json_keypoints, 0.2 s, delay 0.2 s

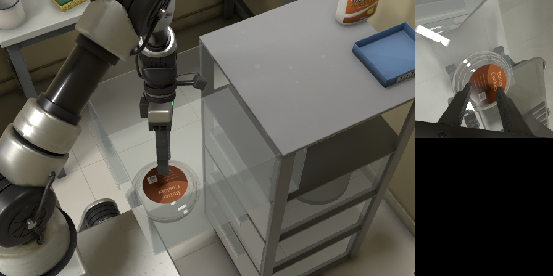R 338 171 110, -18 -35 -92, -42 -82 40, 50. Camera 87 -554 1269, 26 52 -81, 89 -46 -1
{"arm": {"points": [359.5, 213.2, 219.8, 352.6, 199.8, 95.6, 323.3, 142.2, 123.4]}}

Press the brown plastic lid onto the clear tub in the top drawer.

{"arm": {"points": [328.3, 153.6, 215.6, 340.7, 178.0, 93.5, 308.8, 115.4, 98.1]}}
